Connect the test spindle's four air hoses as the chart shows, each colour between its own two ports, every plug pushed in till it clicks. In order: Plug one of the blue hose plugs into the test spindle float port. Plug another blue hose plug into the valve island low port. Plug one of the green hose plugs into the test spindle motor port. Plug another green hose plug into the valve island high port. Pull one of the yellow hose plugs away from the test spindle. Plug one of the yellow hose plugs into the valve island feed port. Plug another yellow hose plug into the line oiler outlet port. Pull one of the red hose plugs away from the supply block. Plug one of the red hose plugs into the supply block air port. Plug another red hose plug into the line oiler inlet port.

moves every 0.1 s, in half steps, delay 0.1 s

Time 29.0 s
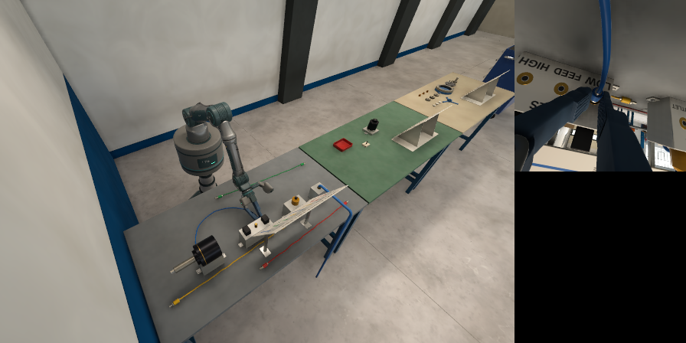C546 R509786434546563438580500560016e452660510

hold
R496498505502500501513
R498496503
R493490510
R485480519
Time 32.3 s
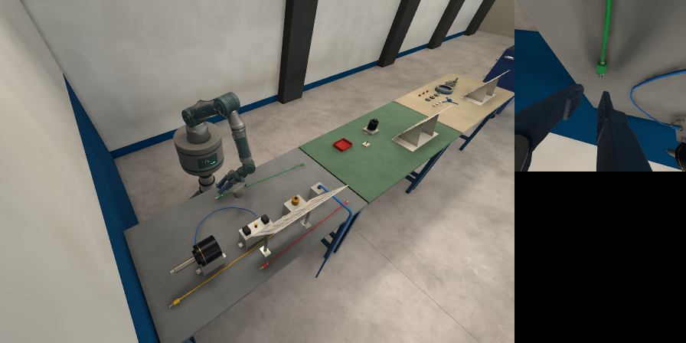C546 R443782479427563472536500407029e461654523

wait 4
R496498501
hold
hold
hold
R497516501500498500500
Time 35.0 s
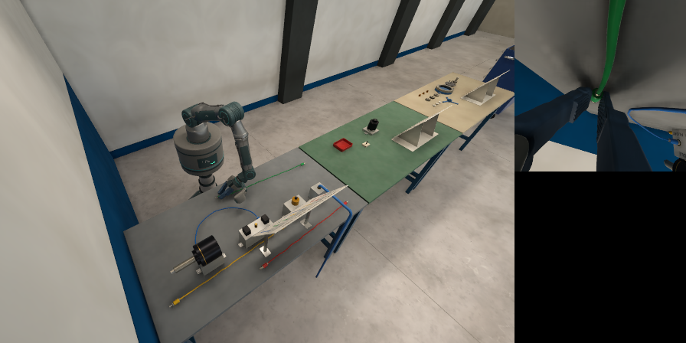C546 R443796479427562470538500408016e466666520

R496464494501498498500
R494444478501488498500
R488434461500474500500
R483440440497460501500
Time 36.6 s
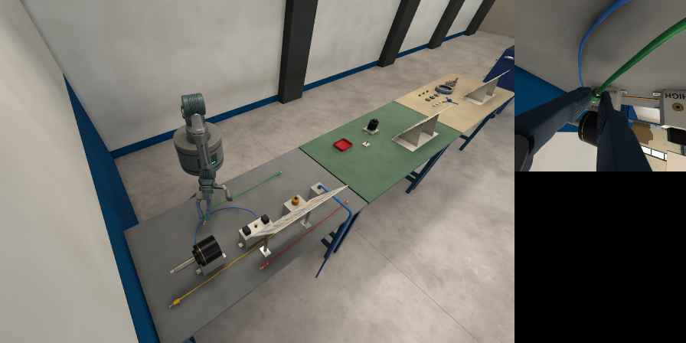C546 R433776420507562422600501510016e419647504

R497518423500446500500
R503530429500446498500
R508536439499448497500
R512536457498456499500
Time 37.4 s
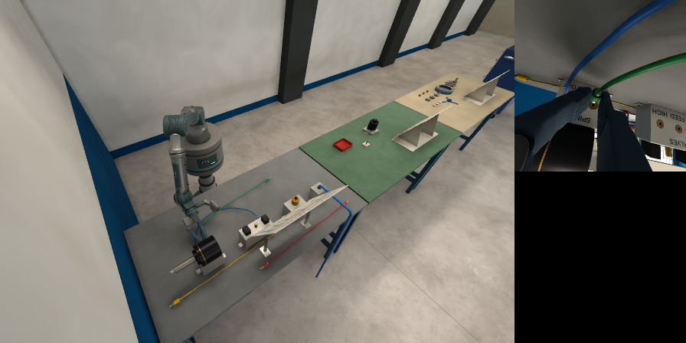C546 R435787401548562438579500562016e402664490

hold
hold
hold
hold
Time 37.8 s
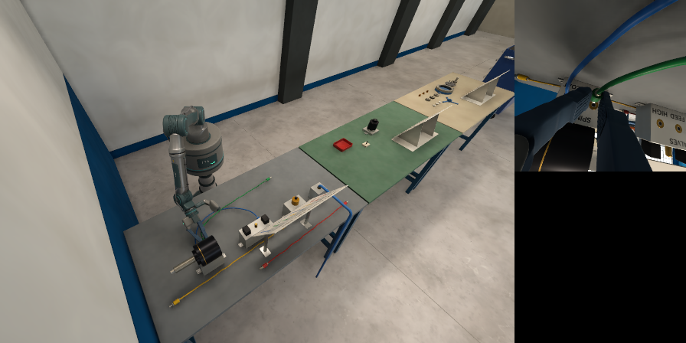C546 R435787401548562438579500562016e402665490

R505496504
hold
hold
hold
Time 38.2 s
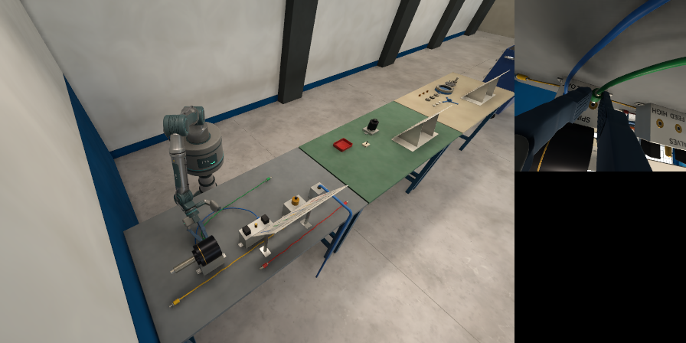C546 R436787401548562438579500562016e402664490

hold
hold
hold
hold
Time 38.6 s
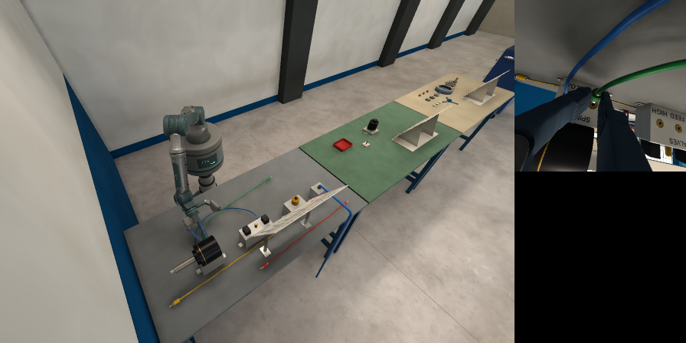C546 R436787401548562438579500562016e402664490

hold
R515496494
R525494484
R528492481
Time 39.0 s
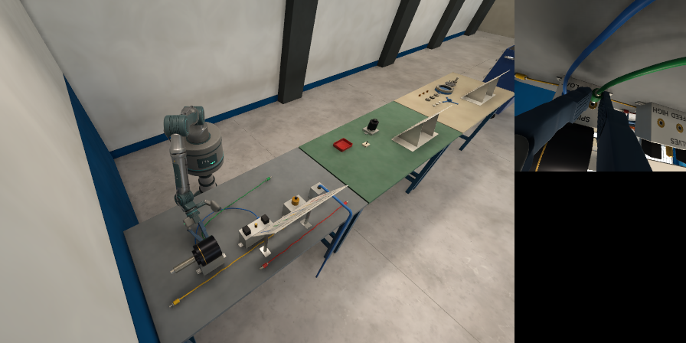C546 R439787399548562438579500562016e404665490

R522492482
R518494484
R515496484
R511496489
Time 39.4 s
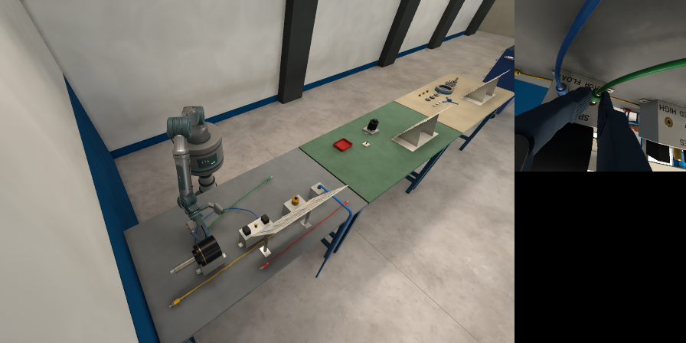C546 R443786395548562438579500562015e406667489

R509496492
R509496492
R509496492
hold
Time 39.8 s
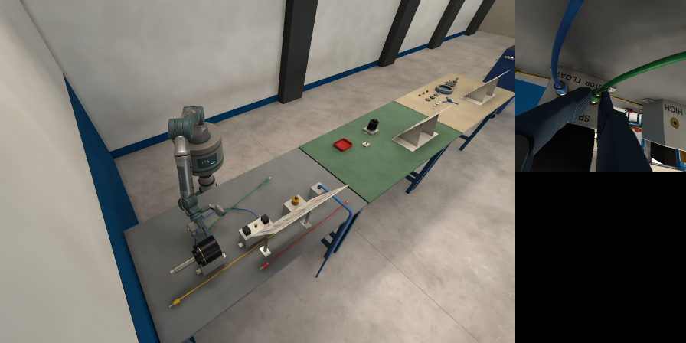C546 R444786393548563438579500561015e407669489

hold
hold
R509494492
R514494485
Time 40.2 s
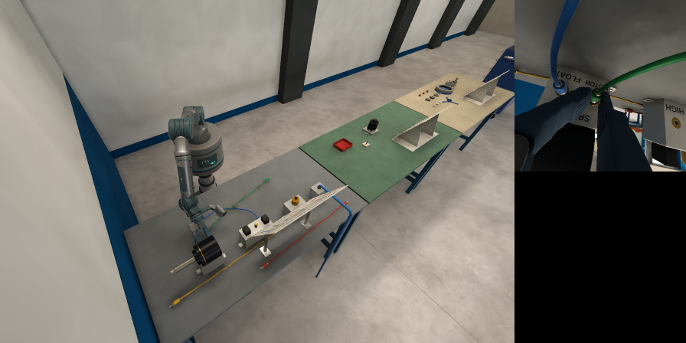C546 R444786392548563438579500561015e408669489

R515494484
R515494487
R516492482
R517492481
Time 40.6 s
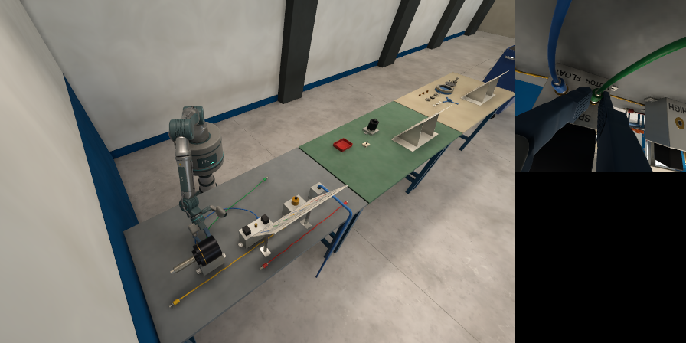C546 R446786390547563439579500561016e409670488

hold
R514492485
hold
hold
R510494493
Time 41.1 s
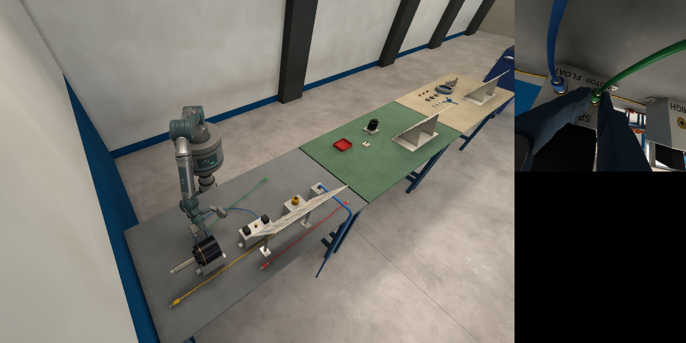C546 R446786390547564439579500561015e409670488

R504494501
R501496506
R497496510
R497496513
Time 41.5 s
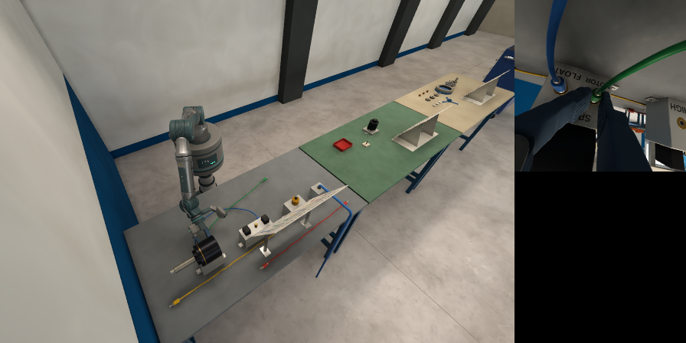C546 R446786390548562438579500561016e408670488

hold
hold
hold
hold
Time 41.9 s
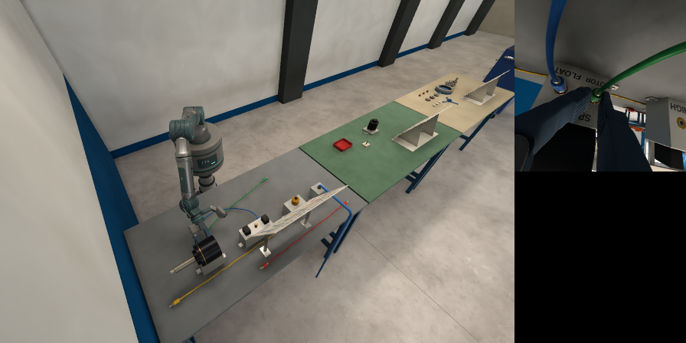C546 R446786390548562438579500561016e408669488

hold
hold
R499498507502500501512
R501498506
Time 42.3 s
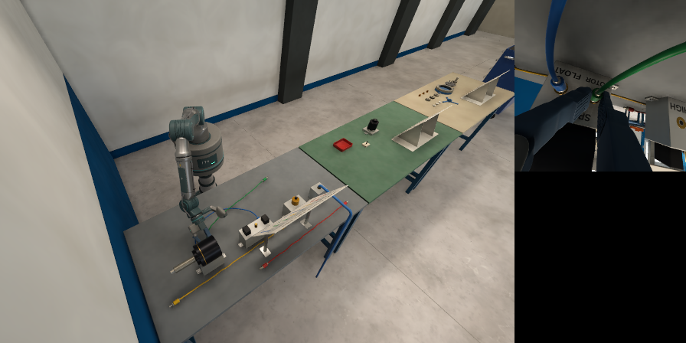C546 R446786390548562438579500561016e408670488

R499490514
R496482525
R498474544
R506470566500498500500
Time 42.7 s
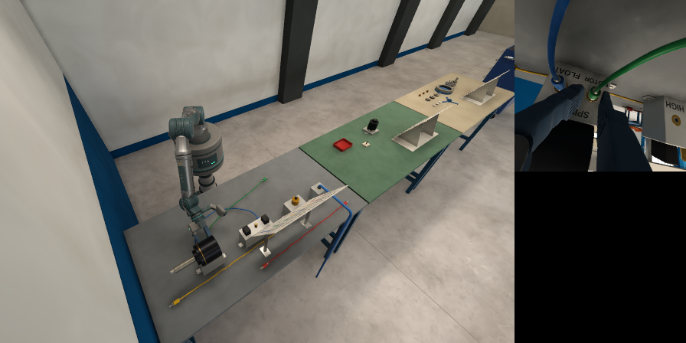C546 R445784394548562438579500561028e408664491

R523468587500486500500
R539472601502474501500
R551478606502466501500
R558482607500462500500
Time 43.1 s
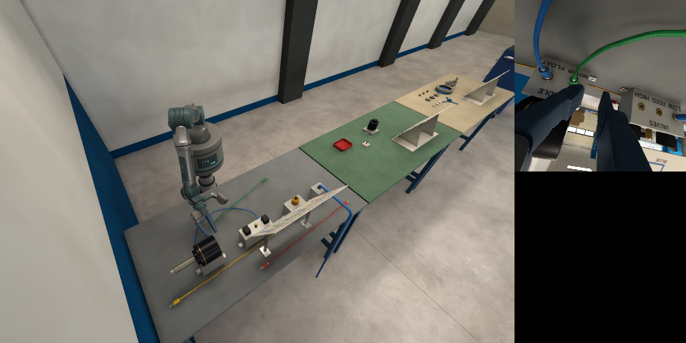C546 R451778413555563445571500571028e409654497

R561486606500462500500
R564488605502462499500
R565490606502460499500
R563492604500460500500
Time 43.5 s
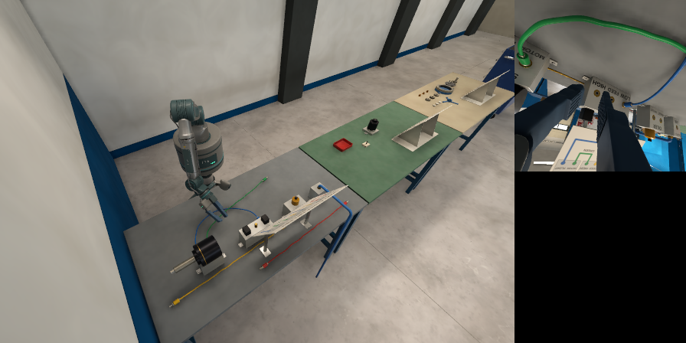C546 R463775435568563462549500587028e413648502

R563492605501462502500
R563492607503462501500
R563492606502460499500
R562494607502460500500
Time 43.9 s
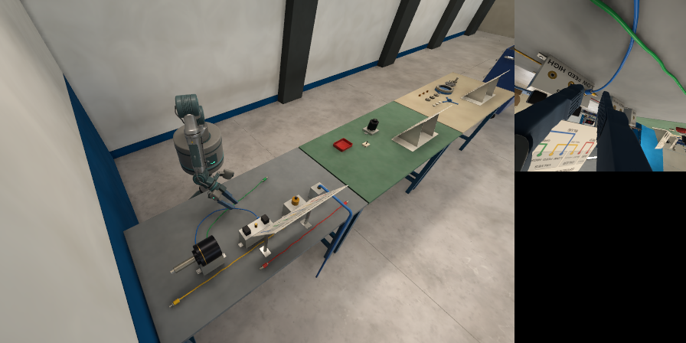C546 R477774458575563482523500597028e419645506

R560496608500462500500
R561496609500462500500
R560496607500462500500
R558498605502462500500
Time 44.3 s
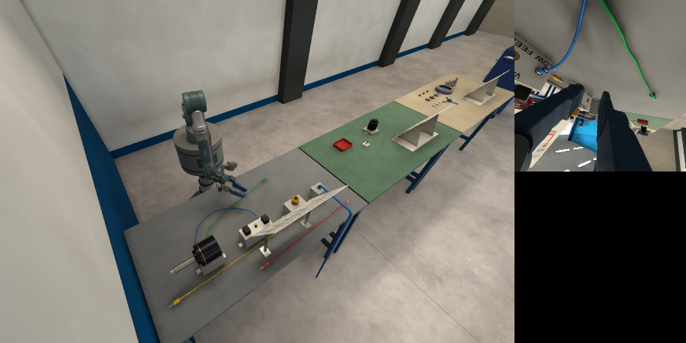C546 R490773480577563503495501600028e428643511

R557500606502462500500
R557502607500462500500
R558506606500462500500
R556512602500462500500
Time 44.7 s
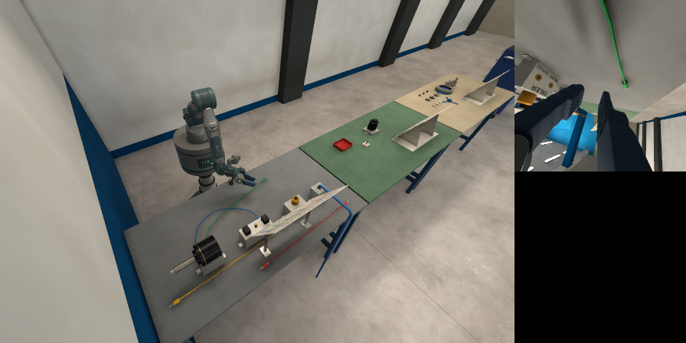C546 R502774503573564524468501595028e439643516

R551520589501462498500
R545524575501462498500
R536526557502464501500
R524526539500470500500
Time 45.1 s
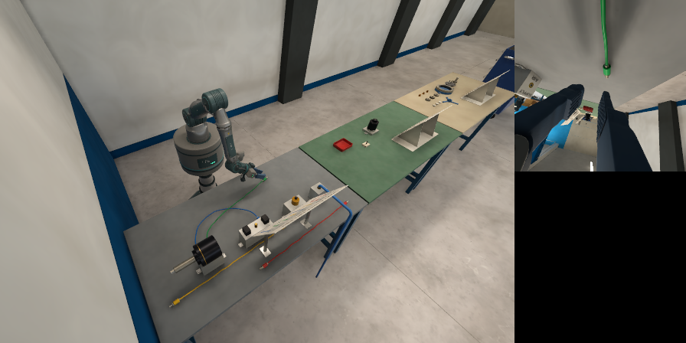C546 R513779521563564544443500582028e451649519

R509516520500482500500
hold
hold
R497496500
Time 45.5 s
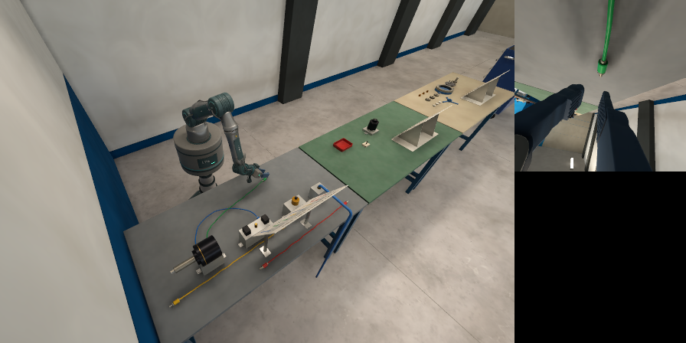C546 R515782525557564551434500575028e454652518

hold
hold
R499498501
hold
R497498500
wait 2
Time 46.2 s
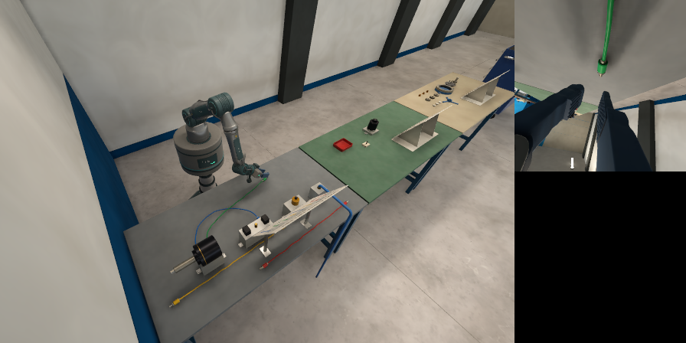C546 R515782525558564551434500575028e454652518

hold
R497516500
R497536500
R497546500
R497546500
